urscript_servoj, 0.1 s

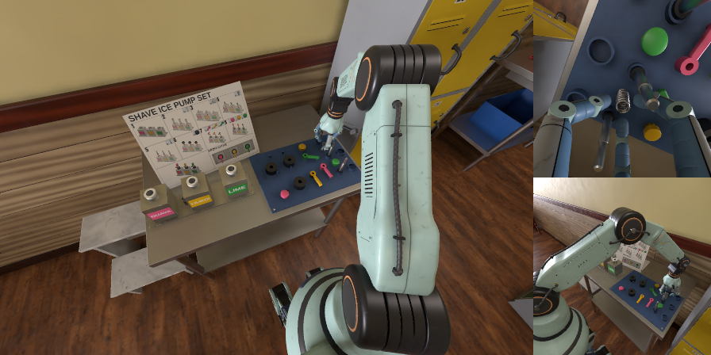R joints 27 46 79 4 48 -120, 516 -274 51, 0 -1 -100, -1 100 -1, 34, tips 0 -25 146, 22 13 147, -22 13 146. Torso joints 274. Base. Head -21 57. Camera 38 185 703, 51 -20 -84, -36 -93 0
servoj([0.4681, 0.8068, 1.3719, 0.0725, 0.8342, -2.0902])
rq_move(193)
set_thumb([0.000, -0.025, 0.146])
set_index([0.022, 0.013, 0.147])
set_middle([-0.022, 0.013, 0.146])
set_torso([0.274])
set_base([0.000, 0.000, 0.0000])
set_head([-0.3707, 0.9907])

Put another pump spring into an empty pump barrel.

servoj([0.4672, 0.8201, 1.3718, 0.0731, 0.8197, -2.0898])
rq_move(208)
set_thumb([0.000, -0.021, 0.146])
set_index([0.019, 0.011, 0.147])
set_middle([-0.018, 0.011, 0.146])
